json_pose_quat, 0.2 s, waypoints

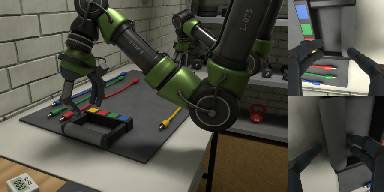R 456 -324 32, 7 29 -95, 0 96 29, 50, tips 0 -34 145, 12 33 146, -12 33 147. L 447 311 96, 4 -17 -99, 13 98 -16, 41, tips 0 28 145, 12 -30 147, -12 -30 147. Base. Camera 34 751 349, 45 -81 -36, -87 -49 1
{"right": {"position": [0.456, -0.324, 0.032], "rotation": [0.036, 0.005, 0.988, 0.149], "gripper": 0.050, "thumb": [0.000, -0.034, 0.145], "index": [0.012, 0.033, 0.146], "middle": [-0.012, 0.033, 0.147]}, "left": {"position": [0.447, 0.311, 0.096], "rotation": [0.024, 0.065, 0.994, -0.082], "gripper": 0.041, "thumb": [0.000, 0.028, 0.145], "index": [0.012, -0.030, 0.147], "middle": [-0.012, -0.030, 0.147]}, "base": [0.000, 0.000, 0.000]}

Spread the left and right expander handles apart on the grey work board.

{"right": {"position": [0.459, -0.327, 0.031], "rotation": [0.079, 0.012, 0.978, 0.195], "gripper": 0.052, "thumb": [0.000, -0.035, 0.145], "index": [0.012, 0.034, 0.146], "middle": [-0.012, 0.034, 0.147]}, "left": {"position": [0.468, 0.235, 0.108], "rotation": [0.013, 0.184, 0.980, -0.069], "gripper": 0.045, "thumb": [0.000, 0.031, 0.145], "index": [0.012, -0.030, 0.146], "middle": [-0.012, -0.031, 0.147]}}
